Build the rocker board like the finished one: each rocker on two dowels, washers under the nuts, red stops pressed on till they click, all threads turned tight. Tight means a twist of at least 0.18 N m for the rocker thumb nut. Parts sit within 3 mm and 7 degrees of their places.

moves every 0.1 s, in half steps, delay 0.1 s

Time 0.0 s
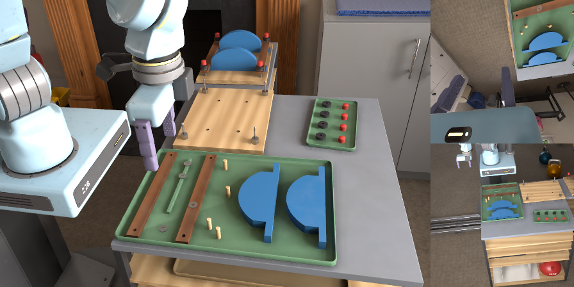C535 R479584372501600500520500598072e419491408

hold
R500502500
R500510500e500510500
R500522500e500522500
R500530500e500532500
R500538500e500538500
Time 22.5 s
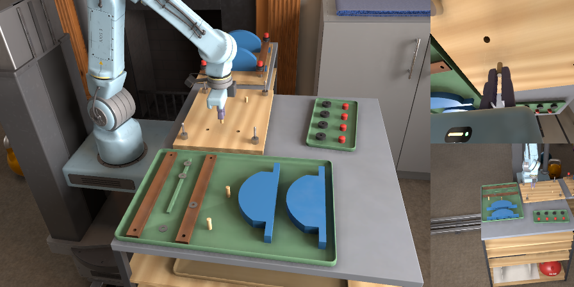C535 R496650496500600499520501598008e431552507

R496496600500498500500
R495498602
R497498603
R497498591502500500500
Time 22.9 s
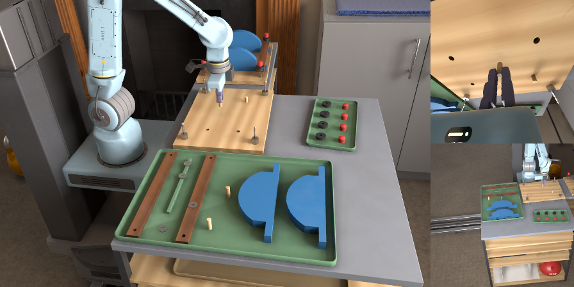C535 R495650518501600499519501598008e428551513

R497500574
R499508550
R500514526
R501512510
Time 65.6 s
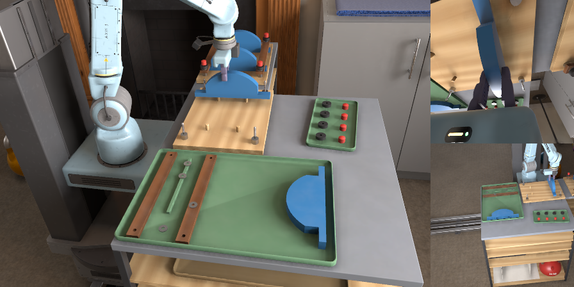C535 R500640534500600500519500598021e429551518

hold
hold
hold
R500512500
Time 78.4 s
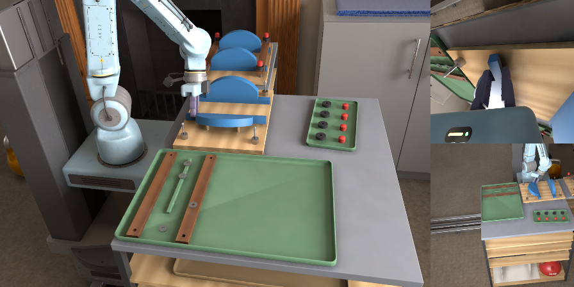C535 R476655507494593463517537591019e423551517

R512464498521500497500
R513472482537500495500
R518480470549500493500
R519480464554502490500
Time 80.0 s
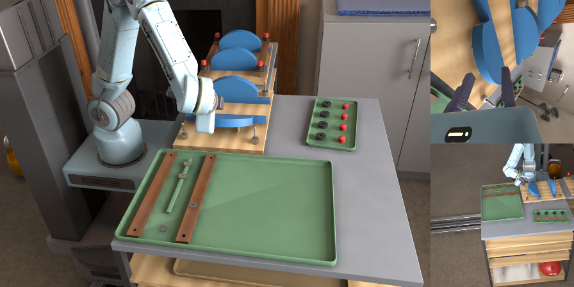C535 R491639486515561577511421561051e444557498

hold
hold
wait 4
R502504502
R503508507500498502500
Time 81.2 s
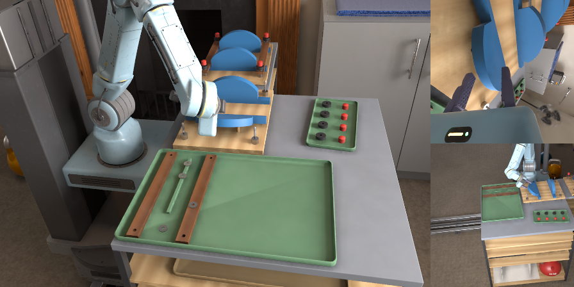C535 R491643489514562577511421561051e447558498

R502512514
R503506508
R501504504
hold
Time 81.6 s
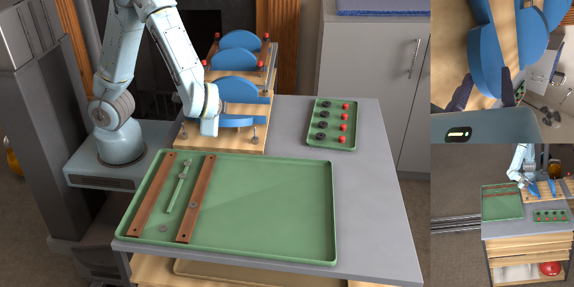C535 R492646493514562577511421561051e448558499

hold
R500500500500500500460
R500500500500500500460
R500500500500500500460
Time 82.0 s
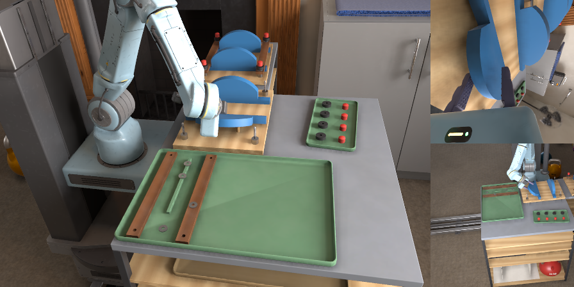C535 R492646493514562577511421561049e448558499

R500500500500500500460
R500500500500500500468
hold
hold
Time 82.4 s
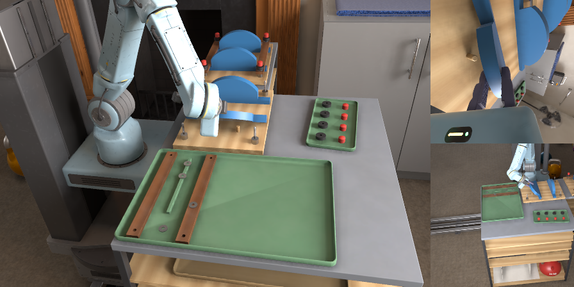C535 R492646493514562578511421561022e448558499

hold
hold
hold
R500482500496500499500
R500466498492500501500
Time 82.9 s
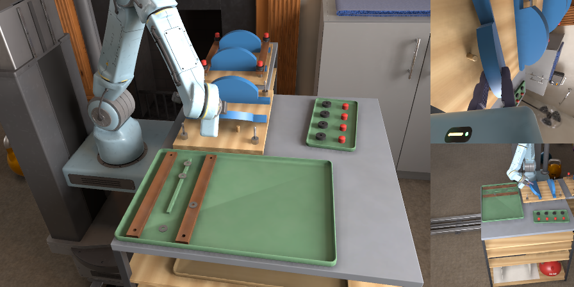C535 R492646493514562578511421561021e448559499

R499468496473500504500
R497480492454500510500
R497482492444500510500
R497484490442500510500
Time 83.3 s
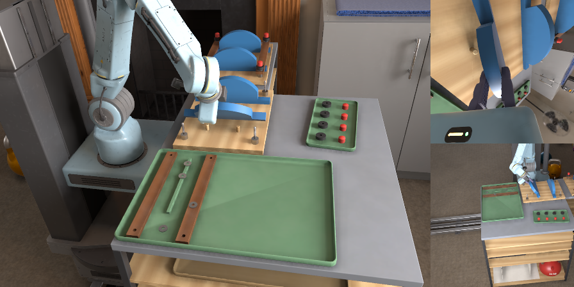C535 R492640492510580560515440578021e438554505

R497482490442500512500
R498482488442500512500
R498486488442500510500
R497490490449500507500
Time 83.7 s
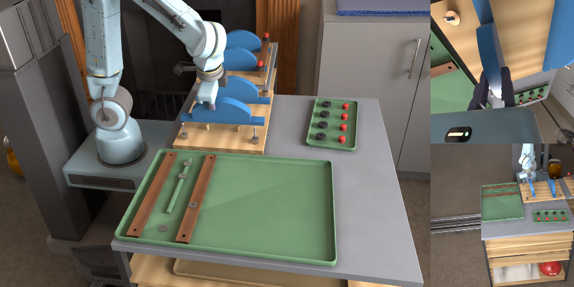C535 R491636489503598519518480596021e425551511

R499498494469500506500
R498506498488500502500
hold
hold
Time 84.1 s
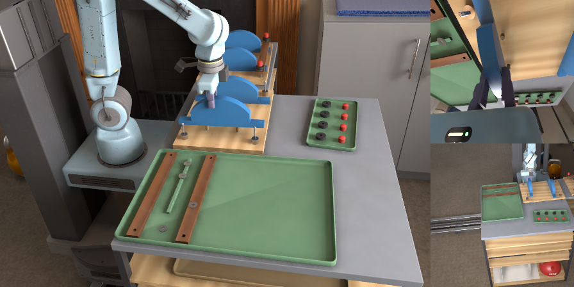C535 R491636488500600499519501598021e421550513

R500500500
hold
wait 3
R503500508
R504502517
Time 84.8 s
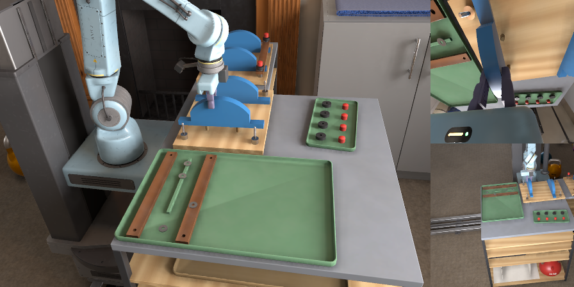C535 R491636488500600499519501598021e421550513

R503504519
R502506514
R503510508
R501512504
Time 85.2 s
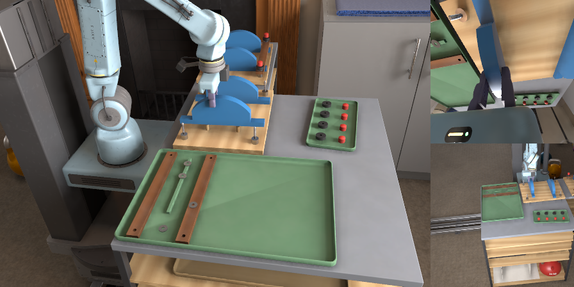C535 R492638492500600499519501598021e421550513

R500516502
R500516500
R500510500
hold
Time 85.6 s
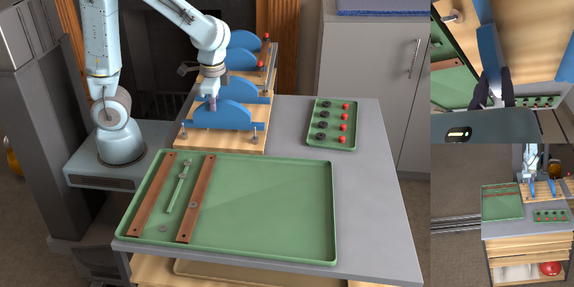C535 R492641492500600499519501598021e423551513

hold
R500512500
R500522500
R500518500502500500500
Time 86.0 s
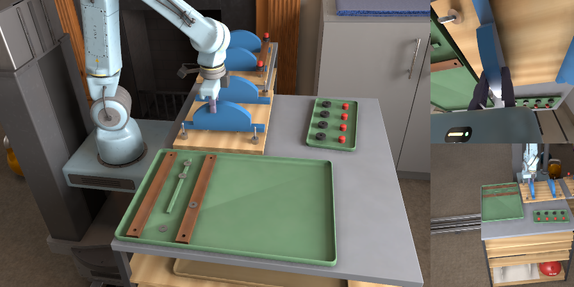C535 R492643492500600499519501598021e424551513

hold
hold
R500504500500500500510
R500502500500500500508
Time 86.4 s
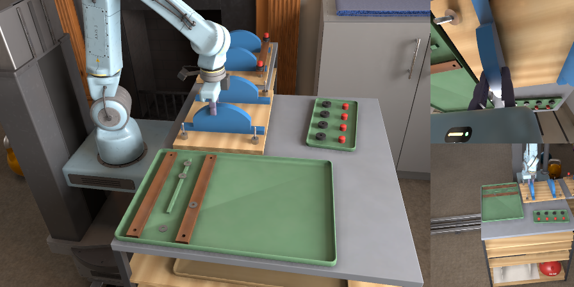C535 R492644492500600500519500598021e425551513

R500500500
hold
hold
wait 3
R500476502
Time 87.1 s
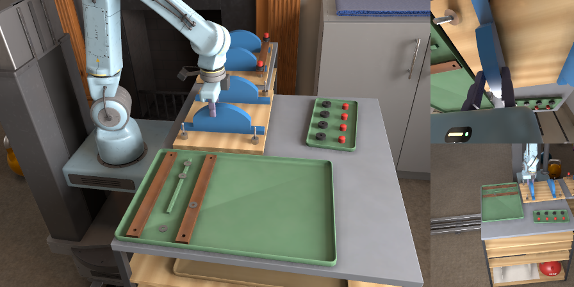C535 R492644492500600500519500598030e425551513

R500456502500500500506
R496454497
R492466489500504500500
R482490473502526500500
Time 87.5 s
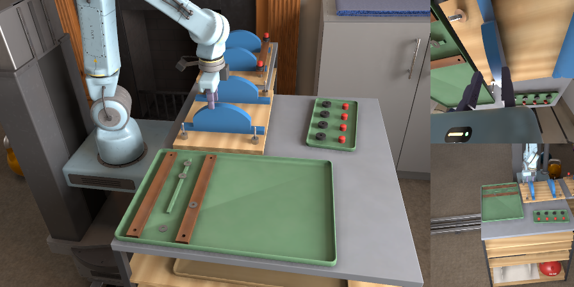C535 R491636492501600500519500598035e421550513

R472512456504552501500
R460526438506568501500
R450534426508576501500
R447538420508580503500
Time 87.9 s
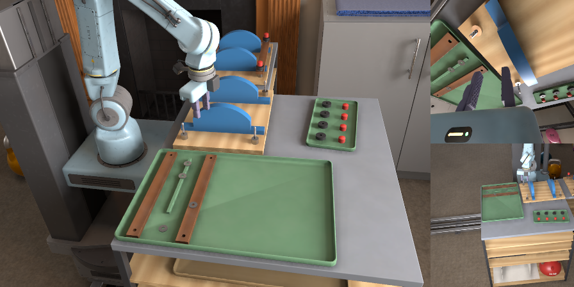C535 R484639480501600503557497582036e419550512

R445538417508580503500
R445540417507580505500
R447538418507580507500
R451536420507578507500
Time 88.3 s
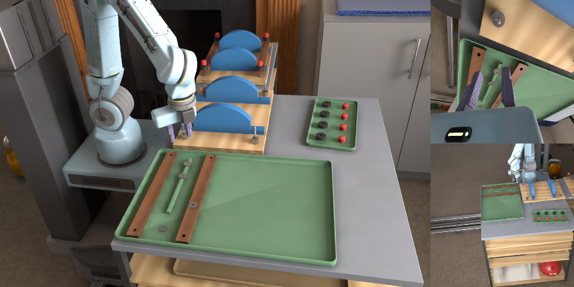C535 R472648462502600509594495533036e424551508

R452534426507572507500e559516470
R462526444505554507500e552516475
R477516464503534505500
R487508480502518502500
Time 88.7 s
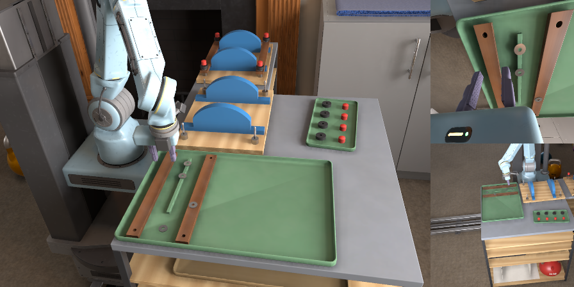C535 R463654448502599513599500486036e436554502

hold
hold
hold
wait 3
R499504494
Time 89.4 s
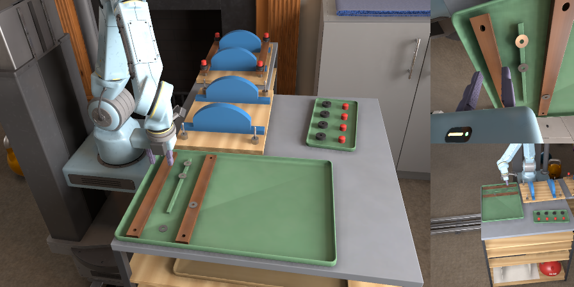C535 R462655447502599514598500482036e438555500

R497506490
R497510490
R499514494
R501520496
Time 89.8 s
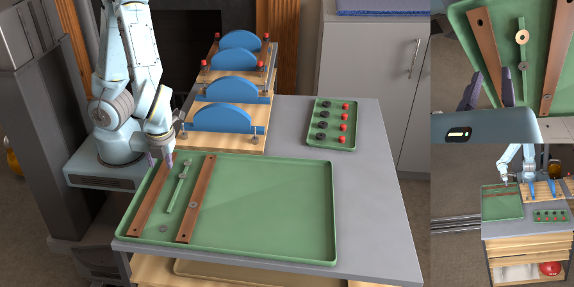C535 R461657445502599514598500482036e440556499

R500522498
R498522502
R495520503
R495512503
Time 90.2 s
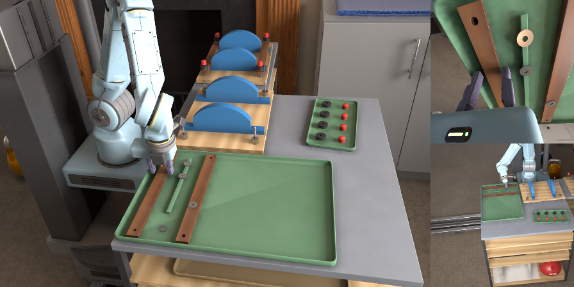C535 R461661445502599514598500482036e443557497

hold
R500502500
R500502500498502500465
R500500500
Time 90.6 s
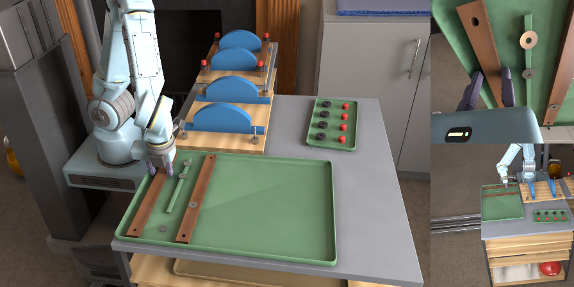C535 R461663445502599513598500482035e444558496

R500498500500500500500
hold
hold
hold
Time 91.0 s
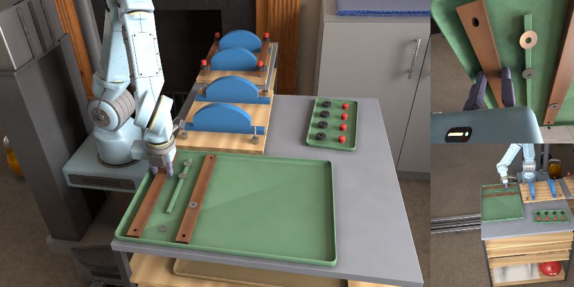C535 R461663445502599513598500481027e444557497

hold
hold
R500476500
R502450502
R509426509
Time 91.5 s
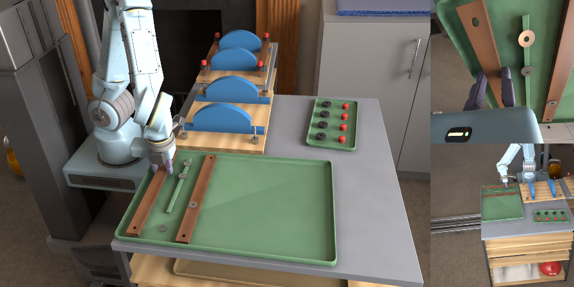C535 R461659445502599513598500481027e442557497

R519416521
R529420536
R541432550
R553452564
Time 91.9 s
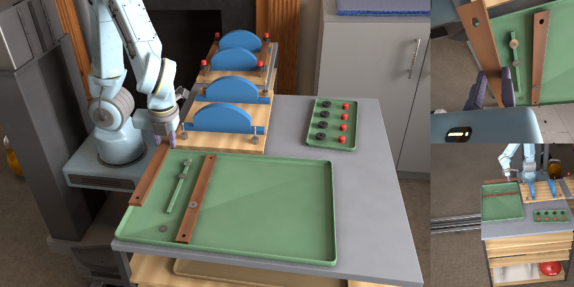C535 R466642451502599513598500481027e430552505

R560472573
R564486578
R562492576
R564494578
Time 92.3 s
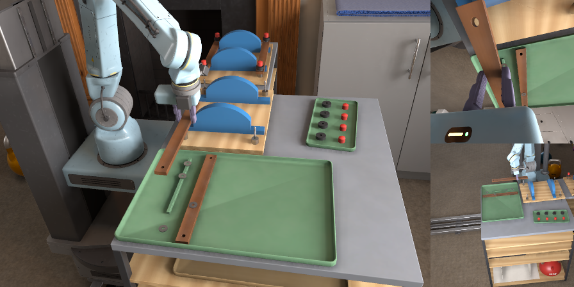C535 R479636467502599513598500481027e423551509

R564494578
R564496578
R564496578
R564494578
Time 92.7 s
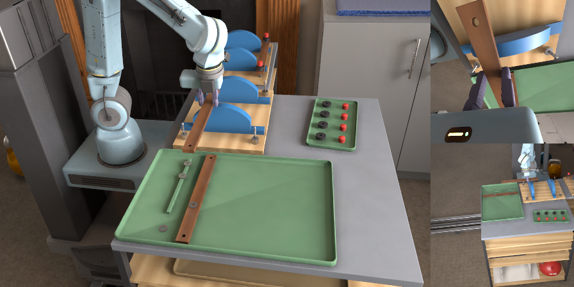C535 R493635484502599513598500481027e425551512

R564494578
R564494576
R564494576
R564496578
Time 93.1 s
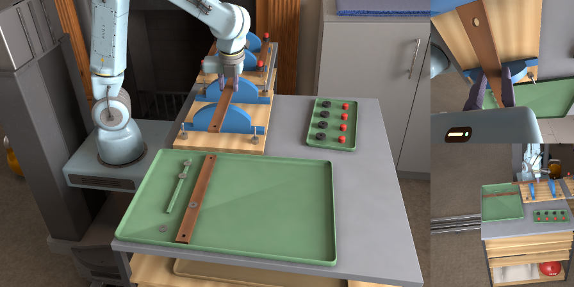C535 R507633502502599513598500481027e432552516

R562496576
R561496571500500498500
R555498568
R543510553
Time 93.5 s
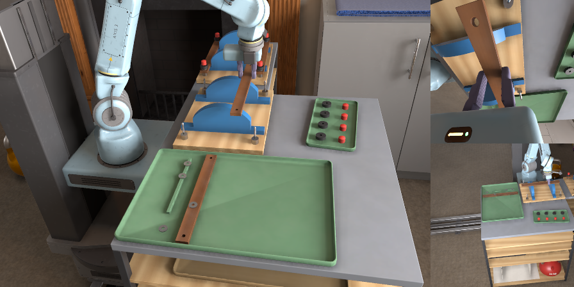C535 R520632518503599513598500481027e442555521

R529522536
R517532521
R507534509
R502524500
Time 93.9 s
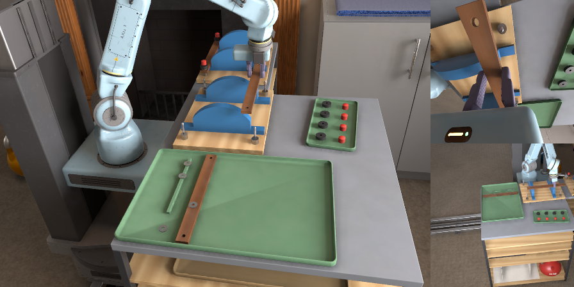C535 R526638525503599514598500481027e449558525

hold
hold
hold
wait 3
R507500491
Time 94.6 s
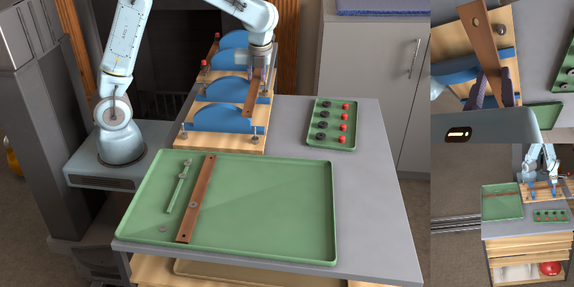C535 R526640525503599514598500481027e450558526

R515502482
R517506480
R514510484
R510512487
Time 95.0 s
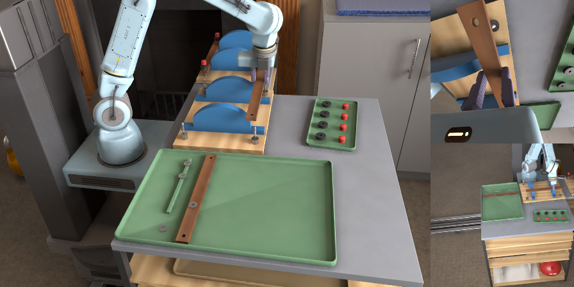C535 R529641522503599514598500481027e452559525

R507514491
R505518495
R505520497498500502500
R502522498
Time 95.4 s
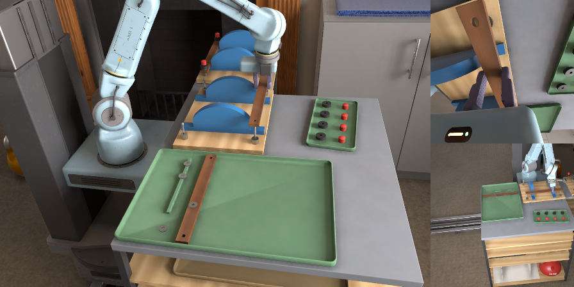C535 R531644520503599514598500481027e455561525

R500522500e511506510
R498514500
hold
hold
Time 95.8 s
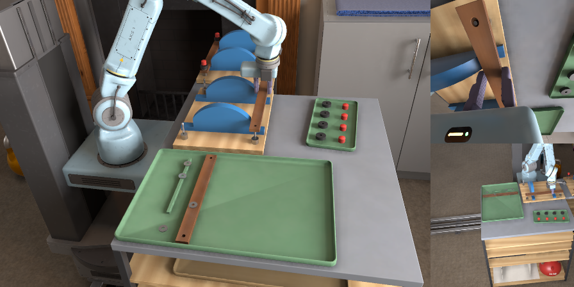C535 R531648520502599513598500481027e458562526

hold
R500514500
R500528500
R500534500
R500530500
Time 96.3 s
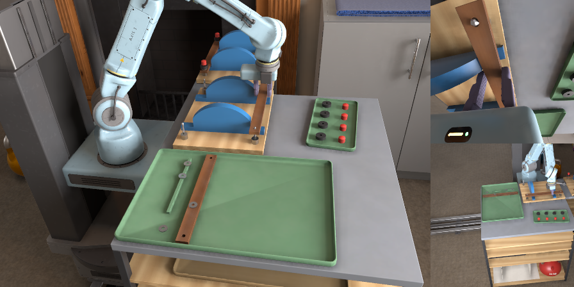C535 R531651520502599513598500481027e459563526

R500518500
hold
hold
hold
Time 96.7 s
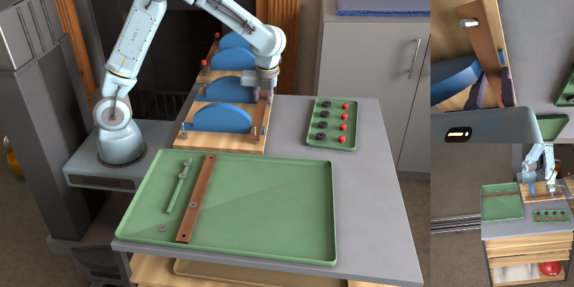C535 R531655520502599513598500481027e461564527

R500500500500500500510
R500500500500500500507
hold
hold
hold
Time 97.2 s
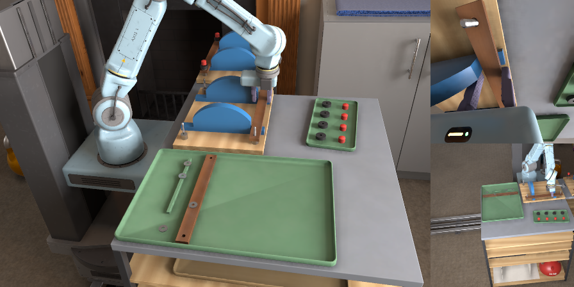C535 R531655520502599513598500481034e461564527

hold
R504478499
R507452495
R506428487
R502416474500500500493
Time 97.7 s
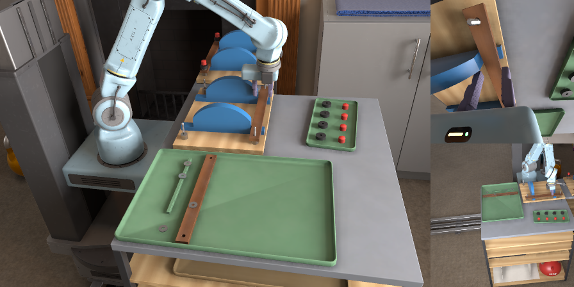C535 R532648519502599513598500481034e459563526

R490424454
R479444434
R467472419498500502500
R456492409496500501500
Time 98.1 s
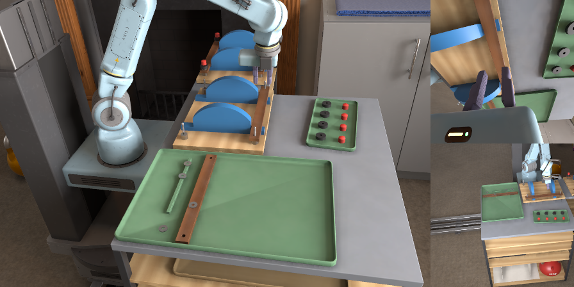C535 R529633508502599512598500481027e453559522

R453506406496500501500
R453512404496500501500
R453516404496500501500
R453516406496500501500
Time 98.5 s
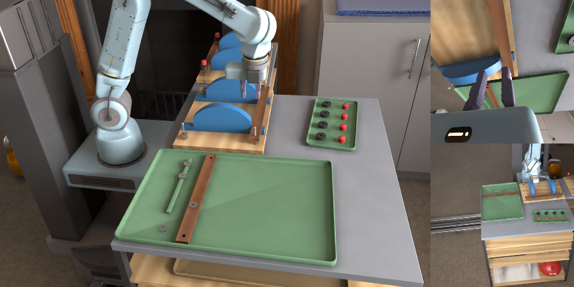C535 R519635487501600509598500481027e449557515

R453516406496500501500
R453514406
R453514406496500499500
R453516406496500501500
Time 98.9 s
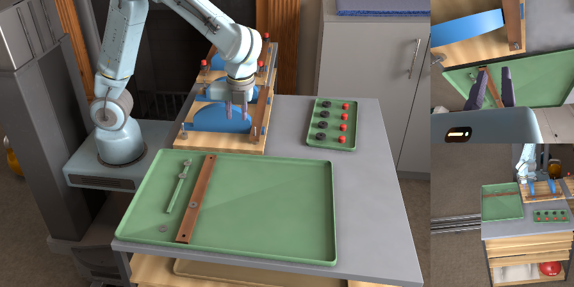C535 R508638466501600507598500481027e448557509

R453516406496500501500
R455514407496500501500
R453512406
R453516406496502501500
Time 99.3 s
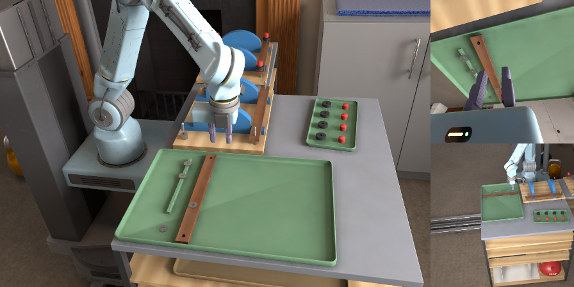C535 R498641445500600504598501482027e449558502

R453516406
R453514408496500499500
R457514417496500499500
R464516428496500501500
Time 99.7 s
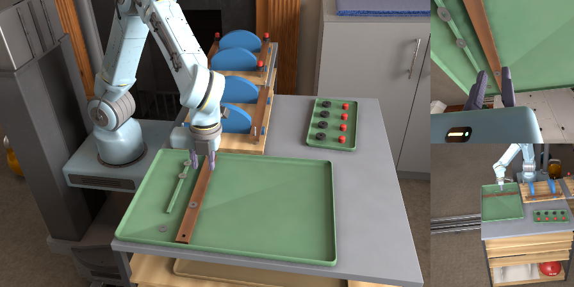C535 R487645425500600502598500481027e452562492

R473524446496500501500
R483532465
R490536482
R495534491
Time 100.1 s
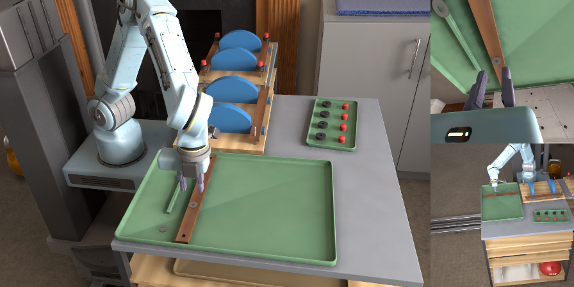C535 R482651414500600500598500481027e454566484

R498522498
R500508500
hold
hold
hold
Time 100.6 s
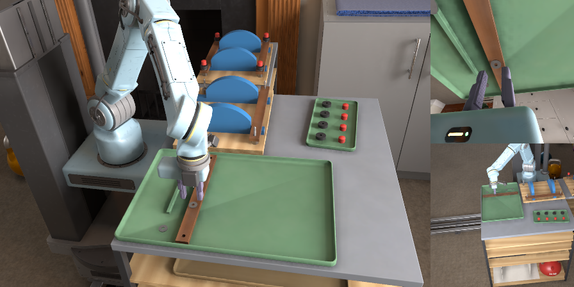C535 R482655414500600500598500481027e456567482

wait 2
R500502500
R500506500
R500514500
R498520500
R498524500
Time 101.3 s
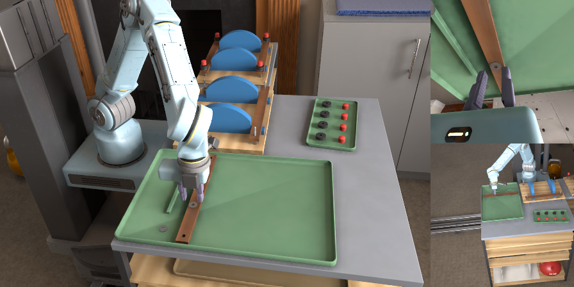C535 R482657414500600500598500481027e456567481

R498522502
R498514502
hold
hold
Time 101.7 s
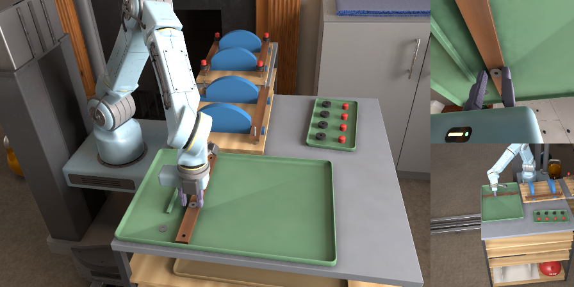C535 R481660414500600500598500481027e458569480

R500502500
hold
R500504500
hold
hold
R500502500
R498500500500500500473
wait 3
